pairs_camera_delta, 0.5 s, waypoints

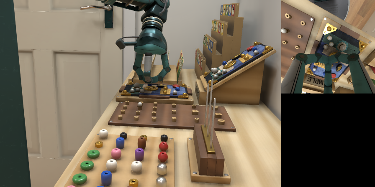R 28 -29 888, -2 96 27, 19 -26 95, 0, tips 0 -8 134, 6 4 135, -6 3 135. Base. Camera 248, 2 -96 -27

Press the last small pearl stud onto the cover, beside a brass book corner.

position x=-26 y=+32 z=-116 rotation rx=-0.4 ry=+13.5 rz=+3.5 grip=+21 thumb thumb_x=+0 thumb_y=-10 thumb_z=+2 index index_x=+10 index_y=+6 index_z=+1 middle middle_x=-11 middle_y=+6 middle_z=+1 | base forward=+0 left=+0 turn_left=+0.0
